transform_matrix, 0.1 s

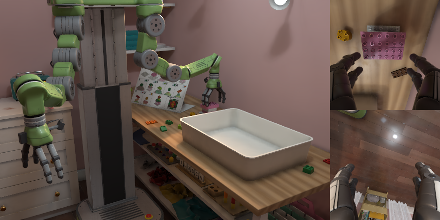R 587 -436 158, 0 0 -100, 94 35 0, 126, tips 18 -74 147, 18 74 147, -18 74 147, -18 -74 147. L 65 623 85, 1 2 -100, -2 100 2, 105, tips 18 61 146, 18 -61 147, -18 -60 147, -18 60 146. Base. Camera 1541 -514 627, -84 45 -30, 48 88 -1
right matrix: -0.349 0.937 0.002 0.587 0.937 0.349 0.001 -0.436 0.000 0.002 -1.000 0.158; gripper: 0.126; thumb: 0.018 -0.074 0.147; index: 0.018 0.074 0.147; middle: -0.018 0.074 0.147; ring: -0.018 -0.074 0.147
left matrix: -1.000 -0.017 0.008 0.065 -0.016 1.000 0.018 0.623 -0.008 0.017 -1.000 0.085; gripper: 0.105; thumb: 0.018 0.061 0.146; index: 0.018 -0.061 0.147; middle: -0.018 -0.060 0.147; ring: -0.018 0.060 0.146
base: 0.000 0.000 0.000

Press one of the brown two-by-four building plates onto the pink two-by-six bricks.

left matrix: -1.000 -0.017 0.008 0.065 -0.017 1.000 0.014 0.622 -0.009 0.014 -1.000 0.098; index: 0.018 -0.060 0.147; middle: -0.018 -0.060 0.146
